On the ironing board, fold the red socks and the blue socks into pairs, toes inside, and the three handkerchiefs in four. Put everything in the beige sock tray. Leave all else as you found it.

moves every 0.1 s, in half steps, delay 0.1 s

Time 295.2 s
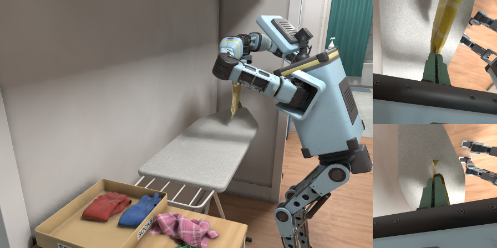C519 R586589714500600499594500466002e654550748 L566589657500600500594500467002e544554587

R532482476500522500500 L491482497498522501500e506482491
R530484477499520498500 L492484498498520501500e508478490
R529486478499518498500 L493488497500518500500e507484496
R525490481500516500500 L493492497500516500500
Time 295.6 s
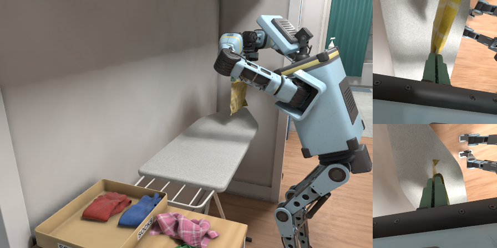C519 R594584708500600499586499449002e658546748 L564584657500600499586499449002e545549585

R522492483500514500500 L494494499500514500500
R520494484500512500500 L494494499501512502500
R519496485502510499500 L494496499499512503500
R515496487502510499500e509486496 L496496498498510501500
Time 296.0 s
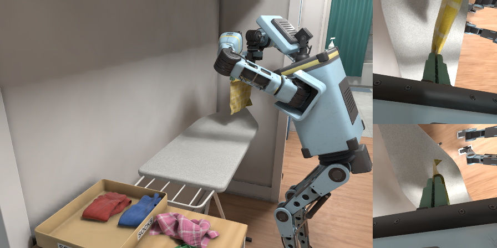C519 R599582704500600499580500440002e661544748 L563583656500600500580500441002e545549584

R509498492
R503500498 L500500500500502500500
hold
hold
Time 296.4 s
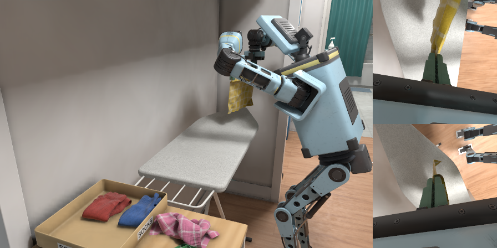C519 R600582703500600500578500437002e662542748 L563583656500600499578500438002e545549585

hold
hold
hold
hold
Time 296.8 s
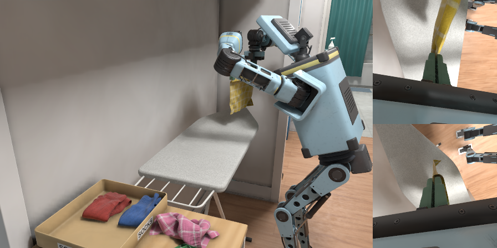C519 R600582703500600500578500437002e662542748 L563583656500600499578500438002e545549585

hold
hold
hold
hold
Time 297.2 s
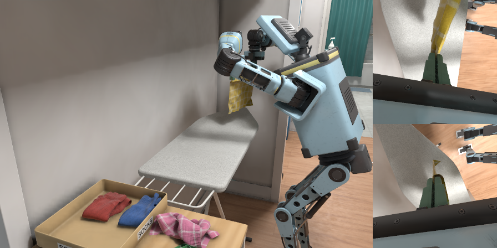C519 R600582703500600500578500437002e662542748 L563583656500600499578500438002e545549585

B500501501
B500504502
B499508503
B499512505
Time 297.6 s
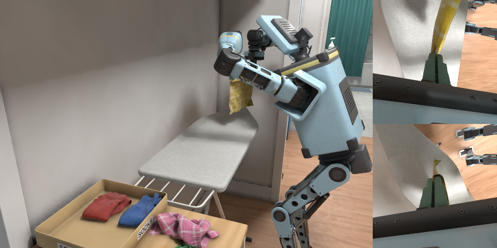C519 R600582702500600499578500438002e661542747 L562583655500600499578500438002e545549584

L498500497 B498515506
B498518508
B498520509
B498523510
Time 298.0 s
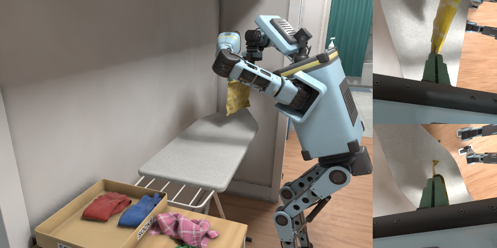C519 R595582694500600500579500439002e656542741 L558583646500600499580500440002e543549576

B497526511
B496529513
B496531514
B497533515
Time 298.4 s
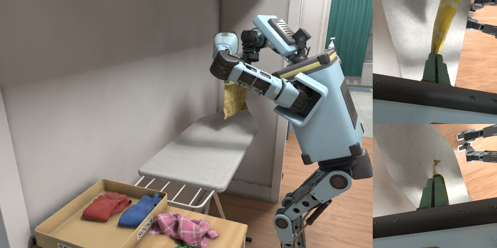C519 R586582680500600500582500442002e647542731 L552583632500600499582500443002e539549561

B496534515
B496536516
B496537516
B496537516
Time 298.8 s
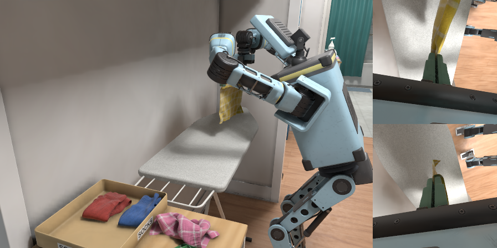C519 R576582663500600500584500446002e634542716 L544583612500600499585500447002e535549541

B495538517
B495538517
B496538517
B496537516
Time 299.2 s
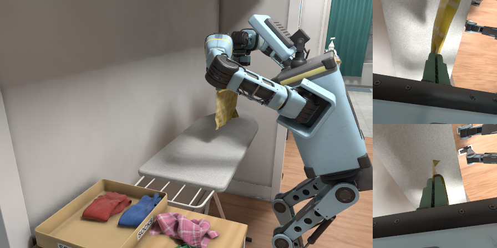C519 R567582642500600500587500451002e622542699 L537583590500600499587500451002e532549519

B496536516
B496536516
B496534515
B496532514
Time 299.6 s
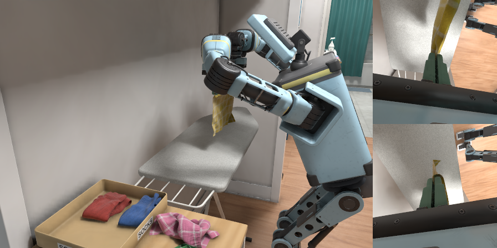C519 R559582625500600500589500455002e611542682 L532583572500600499589500455002e530549498

B497530513
B497528512
B497525511
B498523510
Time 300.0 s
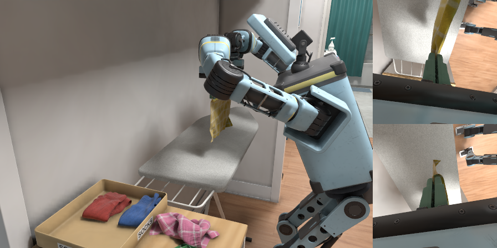C519 R553582607500600500591500459002e602542667 L527583552500600499591500459002e529549480

B498520509
B498517508
B498513506
B499510504
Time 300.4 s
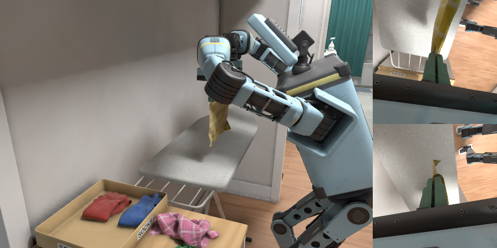C519 R549582596500600500592500461002e597542657 L525583541500600500592500461002e529549468

B500507503
hold
hold
hold
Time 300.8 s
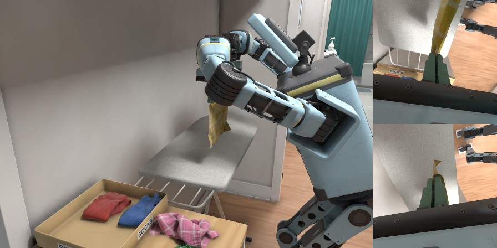C519 R548582593500600500592500462002e595542653 L525583537500600500593500462002e528549464

hold
hold
hold
hold
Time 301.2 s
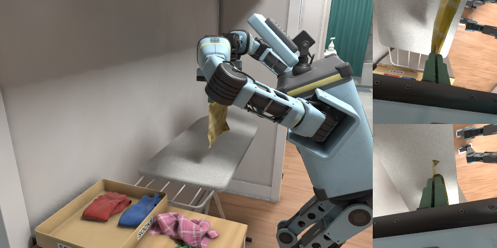C519 R548582593500600500592500462002e595542654 L525583538500600499593500462002e528549464

hold
hold
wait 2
R506504498 L506504498
R511510494 L511510496
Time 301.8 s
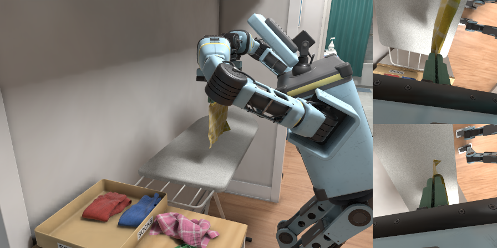C519 R548582593500600500592500462002e595542654 L525583538500600499593500462002e528549464

R513512494 L513512494
R513512494 L513512494
R513514494 L513514494
R515516493 L513518494
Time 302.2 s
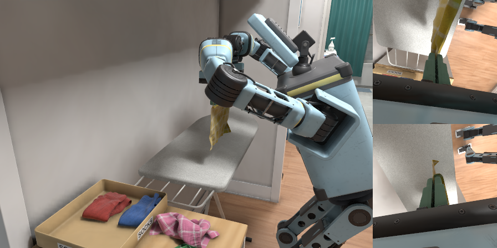C519 R551585592500600500592500462002e595542654 L528585537500600499593500462002e528550463

R515520493 L515520493
R515522493 L515522493
R515524493 L513526494500502500500
R513528494500502500500 L513530496
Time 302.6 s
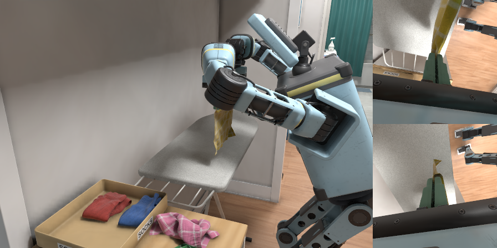C519 R554589590500600500592500462002e595544655 L531590535500600499593500462002e528552461

R510534497 L510534497
R508540498 L507538496
R506544498e497510503 L506544498e497516490
R501546497 L504546499e496516493
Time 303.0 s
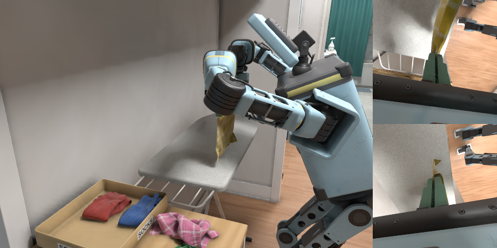C519 R556595589500600500592500461002e595546657 L533596535500600499592500461002e527556459

R494544502 L494544502e494520494
R485546507 L483546505e492524500
R471544513 L468544512e491524505
R459542517 L459542517
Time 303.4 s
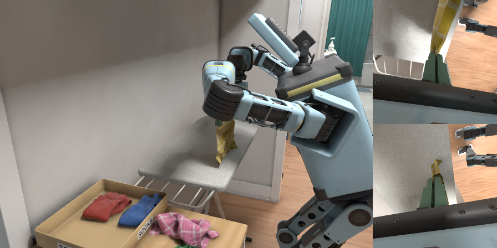C519 R555607590500600500592500461002e593550657 L532607535500600499592500461002e526560459

R457542518 L456542520
R457538518 L456538520
R457542518 L457542518
R459542517 L459540515
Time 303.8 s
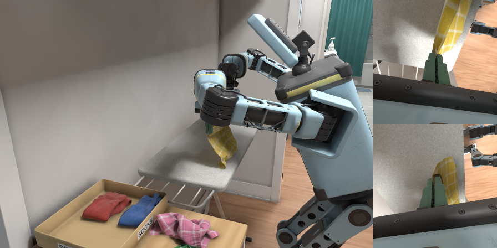C519 R546616594500600500592500461002e589556658 L522617539500600499592499461002e523566462

R459538517 L459538517
R457536518 L457536518
R457532518 L457532518e495514518
R459530517 L457528518e496512520
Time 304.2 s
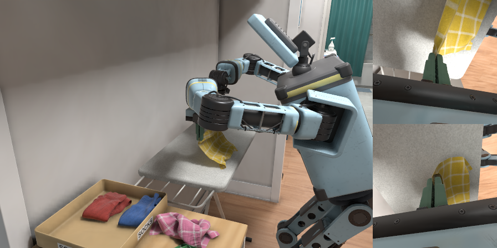C519 R536624598500600500592500461002e586562657 L513625543500600499592499461002e522571466

R461526516 L459526517e496510522
R461524516 L461524516
R463520516 L463520516
R466520513 L466520513
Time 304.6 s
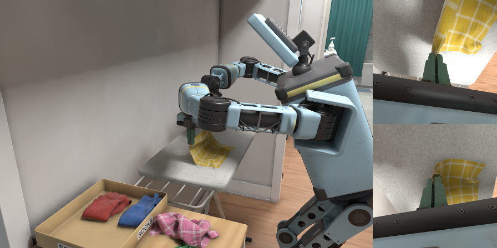C519 R527630601500600500592500461002e583566655 L504631546500600499592500461002e521573472

R468516512 L468516512
R470516512 L470514512
R475514512 L474512510
R476512512 L476510510
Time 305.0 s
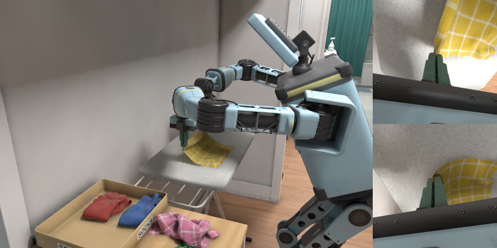C519 R520634604500600500592500461002e580569653 L497635549500600499592500461002e520576476

R478508509 L478508509
R482508508e490498488 L480508509
R483506507 L482508508
R483506507 L483506507
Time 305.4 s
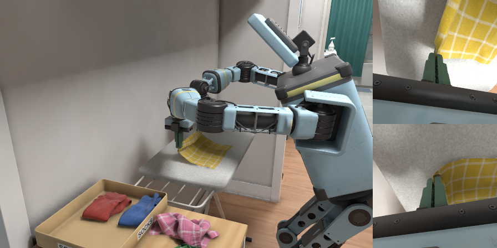C519 R516636606500600500592500461002e578570651 L492637551500600499592500461002e520578480

R485506507 L485506507
R487504504 L487504506
R490502503 L492502502
hold
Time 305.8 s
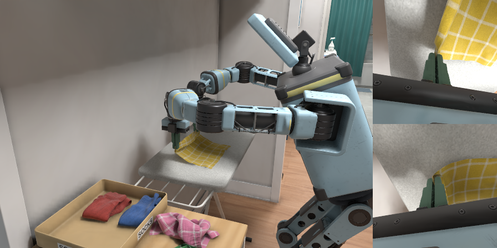C519 R512638608500600500592500461002e576571649 L489639553500600499592500461002e520579483

R500500500 L500500500
hold
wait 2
R503498497500502500500 L503500497
R508498493 L507498496502502499500
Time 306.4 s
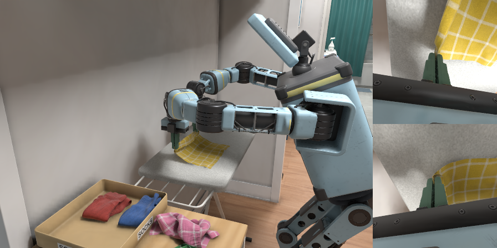C519 R511638608500600500592500461002e576571649 L488639553500600499592500461002e520579483

R512498490500504500500 L508496493
R513496489 L510498493500504500500
R515496489499504498500 L514498491500506500500
R519498488499506498500 L518498490e500490481
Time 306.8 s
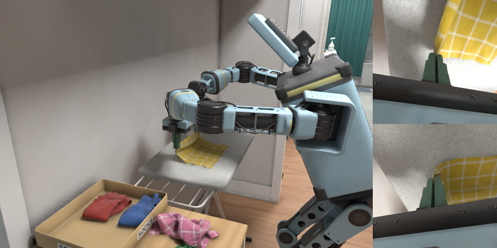C519 R514637606500600500591500459002e577570650 L490638552500600500591500459002e520579481

R525500486 L521500487500504500500
R529500485500502500500 L527502485
R531502484500502500500 L531502484
R534506483 L535506485
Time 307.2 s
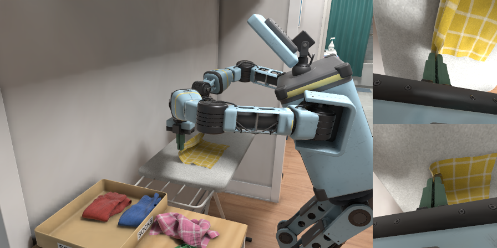C519 R519637603500600500590500457002e578570651 L495638549500600500590500457002e520578476

R535510485 L534512483
R535514485 L534516483
R533520483 L533520485
R529522485 L531522486
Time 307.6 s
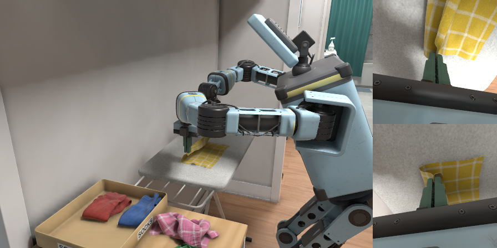C519 R526639600500600500590500456002e580570653 L502640546500600500590500457002e520579470

R525522488 L525524488
R524522488e500502500 L522522489
R520522491 L518520490
R517518493 L517518493
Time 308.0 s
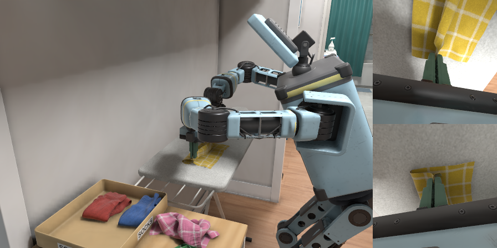C519 R533644596500600500590500456002e581571654 L509645543500600500590500457002e521581467

R513516494 L513518494
R509512495 L509514495
R507512496 L507510496e501498496
R505510496 L508508498
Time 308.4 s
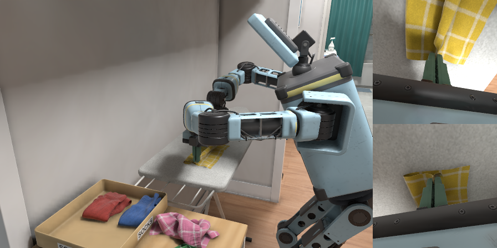C519 R536648595500600500590500456002e581572654 L511649541500600500590500457002e521583465

R504506499 L504506499
hold
R500500500
hold
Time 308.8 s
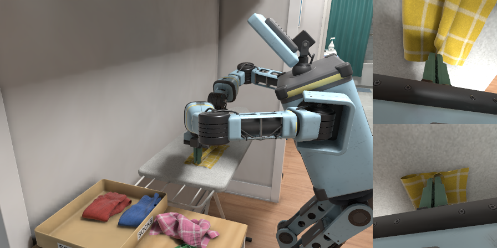C519 R536649595500600500590499456002e581573654 L512650541500600500590500457002e521583465

hold
R500500500
hold
R500502500
hold
R500504500
hold
R500502500 L502502499
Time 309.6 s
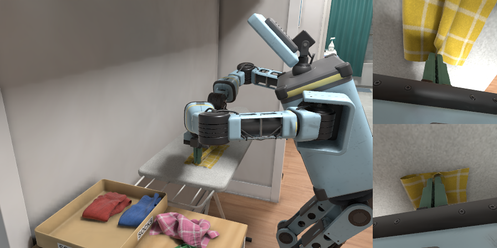C519 R536650595500600500590499456002e581573654 L512650541500600500590500457002e521583465

R500502500500500500508 L502502499500500500510
R502502499 L504502499500500500508
R506500498500500500513 L505500496500500500506
R507500496 L505500496
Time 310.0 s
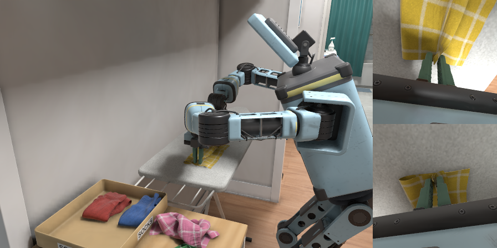C519 R537650594501600500590499456010e580574654 L513650541500600500590500457010e521583465

R505498496500500500506 L505500496500500500506
R505498496 L506502498
R506500498500500500506 L506502498500500500506
R506502498 L508502498
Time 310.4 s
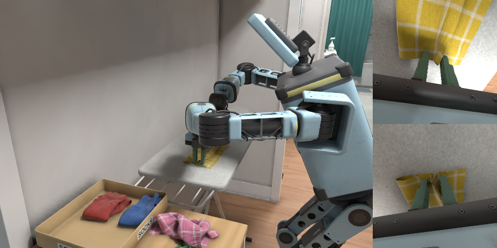C519 R538650594501600500590499456022e581573654 L514650540500600500590501457022e521583464

R508504498500500500506 L507502496500500500506
R507504496 L505504496
R505502496500500500506 L506504498500500500506
R505502496 L506504498
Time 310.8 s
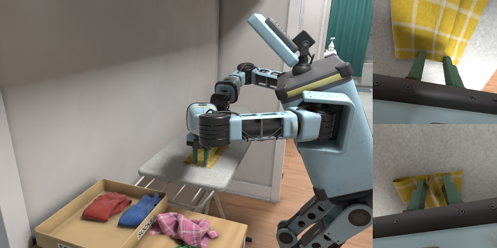C519 R539651593500600500590499456034e581574655 L515651539500600501590501457034e521583463

R506502498500500500506 L505502496500500500506
R506504498 L507502496
R506502498500500500506 L508504498500500500506
R507502496 L506504498
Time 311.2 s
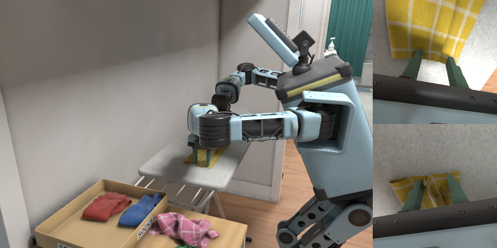C519 R541651593500600500590500456046e581574655 L517651539499600501590501457046e522583462

R505502496500500500506 L505502496499500498505
R505504496 L505502496
R506504498 L506502498
R506504498500500500497 L504502499
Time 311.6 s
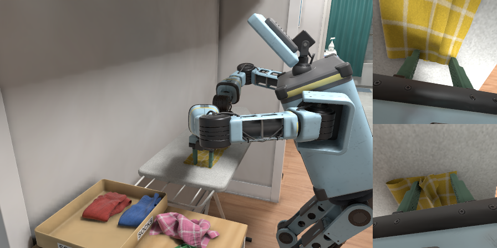C519 R542652592500600500590500456058e581574655 L518652538500600500590500457057e522584462

hold
hold
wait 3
R502502499499500496503
R504502499498500494500 L502502499499500496500
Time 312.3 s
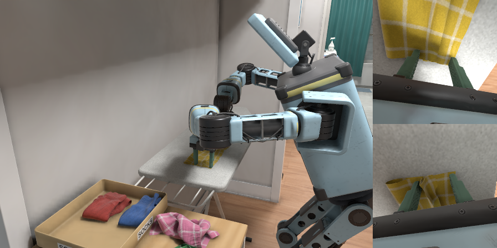C519 R542652592500600500590501456056e581574655 L518652538500600500590500457057e522584462

R500502500498500494493 L500502500498500494494
R496504501 L496502501
R495504504497500499490 L494504502497500499490
R495504504497500499493 L494502502498500501492
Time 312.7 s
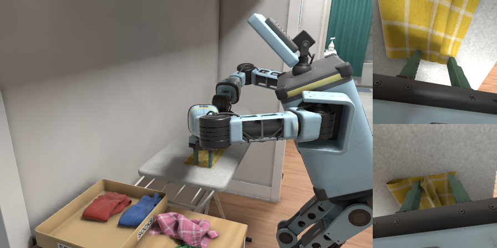C519 R542651592502600499590498456051e581574654 L518652538502600500590498457051e522584462

R495502504499500498490 L493502504500500500490
R493502504 L493502504
R493502504499500498492 L493502504499500498493
R493502504 L493502504
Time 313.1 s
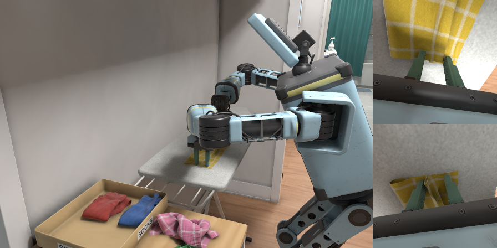C519 R541651592502600499590497456036e581575655 L517652539502600499590498457036e521584463

R493502504500500500493 L493502504500500500493
R492502502 L492502502
R494502502500500500493 L492502502500500500493
R493502504 L493502504
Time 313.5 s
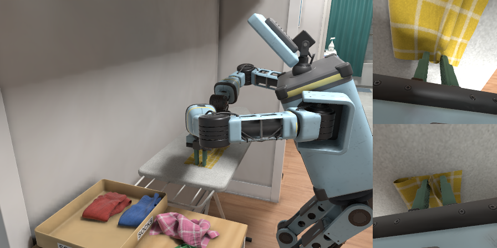C519 R539651593503600499590497456021e581575655 L515652539503600499590497457022e521584464

R493502504500500500495 L493502504500500500494
R493502504 L492502502
R493502504500500500495 L492504502500500500495
R492502502 L492502502
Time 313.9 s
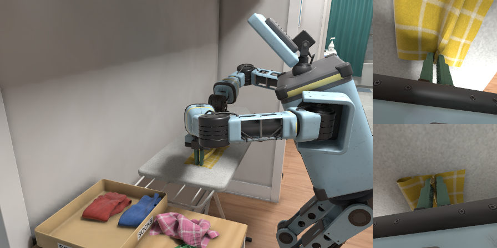C519 R538651594503600499590497456008e580575654 L514652540503600499590497457008e521584465

R494502502 L494502502
hold
hold
L498502501
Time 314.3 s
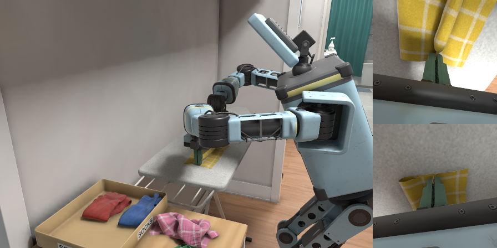C519 R537651594503600499590497456002e580575654 L513652540503600499590497457002e521585465

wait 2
R497496503499500496500 L496496501499500498500
R495490504496500493500 L494490502496500495500
R492482502495500491500 L492482502495500491500
R495478504494500487500 L494478502494502487500
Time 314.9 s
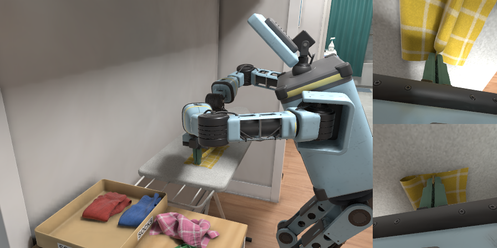C519 R536650595506600497590493456002e580575654 L512651541506600497590494457002e521584466

R498476501491500480500 L500478500490502480500
R503480497488500475500 L506480498486500475500
R507484496485500471500 L508484498485500473500
R510484497485500471500 L509486495487500471500
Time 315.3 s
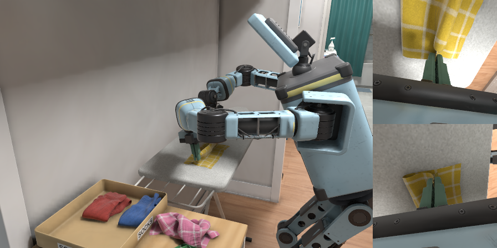C519 R536646595519598491588479457002e579576653 L512646541519598491588479457002e520583472

R510488497488500475500 L509488495488500475500
R509492495489500478500 L510492497489500478500
R507496496493500483500 L508496498493500483500
R506498498496500489500 L505498496494500489500
